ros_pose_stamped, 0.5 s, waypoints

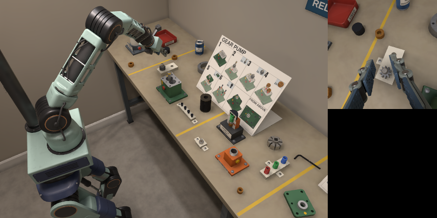R 588 414 1004, 47 44 -76, 67 -74 -1, 32. Base. Camera 200 -762 1805, 21 67 -71, 93 -36 -6
pose: {position: {x: 0.5876, y: 0.4141, z: 1.0043}, orientation: {x: -0.876, y: -0.338, z: -0.319, w: 0.128}}
gripper: {position: 0.0320}
base: {forward: 0.0000, left: 0.0000, turn_left: 0.000}

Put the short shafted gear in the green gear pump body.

pose: {position: {x: 0.5894, y: 0.4232, z: 0.9495}, orientation: {x: -0.858, y: -0.397, z: -0.294, w: 0.142}}
